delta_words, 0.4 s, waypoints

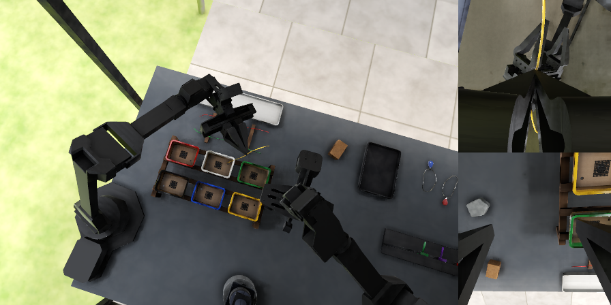R 152 676 4, 7 100 1, -95 6 30, 66. L 45 654 135, 47 -5 -88, 86 25 45, 0. Camera 1697, 1 98 20, 100 -1 0

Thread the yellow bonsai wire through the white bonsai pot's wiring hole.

R right 0 tipaway 0 L right 1 down 6 away 1 tipaway 0
